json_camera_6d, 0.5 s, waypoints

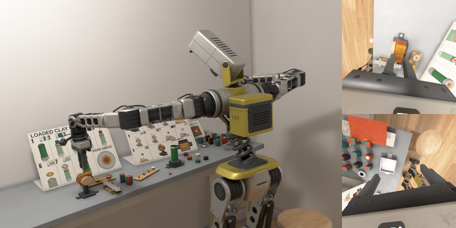R 441 10 2037, 8 98 20, 89 3 -46, 110. L -393 232 1540, 8 98 20, -60 -11 79, 23. Base. Camera 645, -8 -98 -20
{"right": {"position": [0.441, 0.010, 2.037], "rotation": [0.455, -0.215, 0.864, 0.887, 0.027, -0.460], "gripper": 0.110}, "left": {"position": [-0.393, 0.232, 1.540], "rotation": [-0.797, 0.183, -0.576, -0.599, -0.111, 0.793], "gripper": 0.023}, "base": [0.000, 0.000, 0.000]}

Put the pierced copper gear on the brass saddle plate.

{"right": {"position": [0.441, 0.010, 2.037], "rotation": [0.455, -0.215, 0.864, 0.887, 0.027, -0.460], "gripper": 0.110}, "left": {"position": [-0.392, 0.243, 1.542], "rotation": [-0.802, 0.179, -0.570, -0.593, -0.121, 0.796], "gripper": 0.000}, "base": [0.000, 0.000, 0.000]}
